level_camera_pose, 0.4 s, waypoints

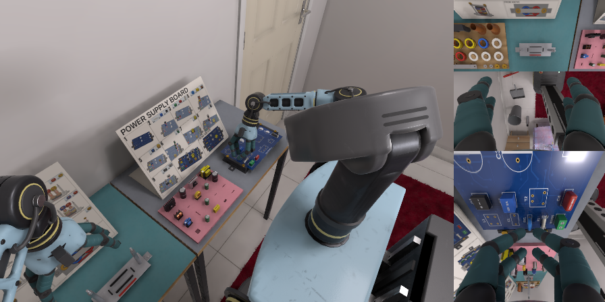R 62 747 678, -24 91 -34, 80 -1 -60, 10, tips 19 -13 131, 19 13 131, -19 12 131, -19 -12 131. L -269 495 165, 0 100 0, 61 0 79, 112, tips 19 66 131, 19 -66 131, -19 -66 131, -19 66 131. Base. Camera 814, 1 73 68, 100 -2 0
R516687419476591466580499440010t500500500i500500500m500500500r500500500 L433624291500600500561500579112t500500500i500500500m500500500r500500500 B500500500

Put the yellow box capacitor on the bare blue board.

R502680385468584457580499440016t500497500i500503500m500503500r500496500
